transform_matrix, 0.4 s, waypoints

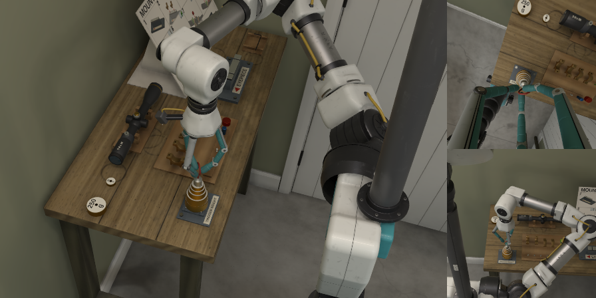R 386 -125 156, 0 0 -100, -14 -99 0, 8, tips 0 -13 198, 8 5 198, -9 5 198. Camera 179 623 1092, 13 -66 -74, -96 -28 8
matrix: 0.990 -0.144 -0.003 0.386 -0.144 -0.990 0.000 -0.125 -0.003 0.000 -1.000 0.156; gripper: 0.008; thumb: 0.000 -0.013 0.198; index: 0.008 0.005 0.198; middle: -0.009 0.005 0.198

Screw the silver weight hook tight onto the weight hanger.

matrix: 0.867 -0.499 0.000 0.388 -0.499 -0.867 -0.005 -0.126 0.002 0.004 -1.000 0.156; gripper: 0.019; thumb: 0.000 -0.015 0.199; index: 0.015 0.009 0.200; middle: -0.014 0.008 0.199
